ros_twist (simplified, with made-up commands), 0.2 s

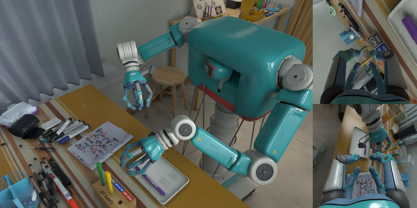R 489 -23 187, 21 73 -65, 96 -28 -1, 34, tips 0 -24 123, 24 0 123, 0 24 123, -24 0 123. L 622 116 98, 87 -18 -46, -49 -20 -85, 34, tips 0 23 123, 23 0 123, 0 -24 123, -23 0 123. Base. Camera 787 529 680, -44 -66 -61, -83 55 0

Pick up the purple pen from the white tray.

right_twist: {linear: {x: 0.000, y: 0.000, z: 0.000}, angular: {x: 0.00, y: 0.00, z: 0.00}}
right_gripper: {position: 0.034}
right_thumb: {thumb_x: 0.000, thumb_y: 0.000, thumb_z: 0.000}
right_index: {index_x: 0.000, index_y: 0.000, index_z: 0.000}
right_middle: {middle_x: 0.000, middle_y: 0.000, middle_z: 0.000}
right_ring: {ring_x: 0.000, ring_y: 0.000, ring_z: 0.000}
left_twist: {linear: {x: -0.091, y: 0.028, z: -0.018}, angular: {x: 1.31, y: 1.05, z: -0.84}}
left_gripper: {position: 0.034}
left_thumb: {thumb_x: 0.000, thumb_y: 0.000, thumb_z: 0.000}
left_index: {index_x: 0.000, index_y: 0.000, index_z: 0.000}
left_middle: {middle_x: 0.000, middle_y: 0.000, middle_z: 0.000}
left_ring: {ring_x: 0.000, ring_y: 0.000, ring_z: 0.000}
cmd_vel: {linear: {x: 0.000, y: 0.000}, angular: {z: 0.00}}
